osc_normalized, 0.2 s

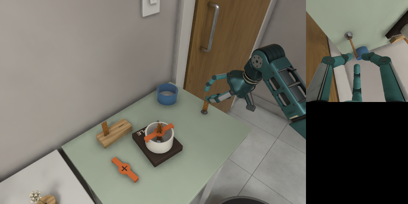R 419 -195 93, 72 3 -69, 57 54 62, 28, tips 0 -22 153, 19 11 152, -19 11 153. Camera 350 416 558, 34 -67 -66, -89 -46 1

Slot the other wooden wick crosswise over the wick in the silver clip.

[0.013, 0.014, 0.141, -0.001, 0.000, 0.006, 0.62, 0.000, 0.000, 0.000, 0.000, 0.000, 0.000, 0.000, 0.000, 0.000]
